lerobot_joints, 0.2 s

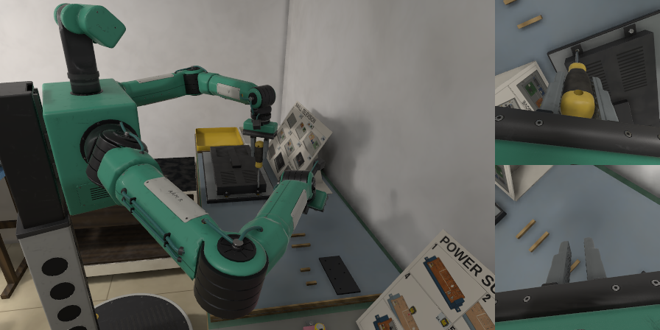R joints 62 79 -71 119 -109 40 15, 587 -348 138, 62 36 -70, 50 -87 0, 18. L joints 95 8 -89 87 -85 92 -62, 566 -71 200, 0 0 -100, -63 77 0, 32. Torso joints 649. Base. Camera -5 -965 684, 45 77 -45, 87 -49 3
{"right_j1.pos": 62.4, "right_j2.pos": 79.0, "right_j3.pos": -71.4, "right_j4.pos": 118.8, "right_j5.pos": -109.0, "right_j6.pos": 40.0, "right_j7.pos": 14.6, "right_grip.pos": 16, "left_j1.pos": 95.3, "left_j2.pos": 8.4, "left_j3.pos": -89.4, "left_j4.pos": 86.6, "left_j5.pos": -85.2, "left_j6.pos": 91.6, "left_j7.pos": -62.4, "left_grip.pos": 29, "t1.pos": 649.4, "forward.pos": 0.0, "left.pos": 0.0, "turn_left.pos": 0.0}

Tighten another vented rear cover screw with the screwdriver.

{"right_j1.pos": 62.4, "right_j2.pos": 78.9, "right_j3.pos": -71.4, "right_j4.pos": 118.7, "right_j5.pos": -109.0, "right_j6.pos": 40.1, "right_j7.pos": 14.5, "right_grip.pos": 16, "left_j1.pos": 94.2, "left_j2.pos": 8.7, "left_j3.pos": -88.5, "left_j4.pos": 86.6, "left_j5.pos": -85.7, "left_j6.pos": 92.3, "left_j7.pos": -94.1, "left_grip.pos": 0, "t1.pos": 649.1, "forward.pos": 0.0, "left.pos": -0.1, "turn_left.pos": 0.0}
